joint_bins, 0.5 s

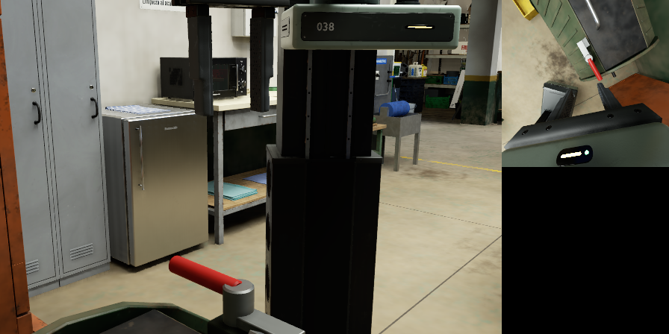R joints 23 169 0 -90 -50, 686 -262 1141, 0 1 -100, 46 -89 -1, 55. Torso joints 897. Camera 1229 -270 1194, -97 5 -22, 5 100 0

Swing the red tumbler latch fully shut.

135 157 127 127 63 127 128
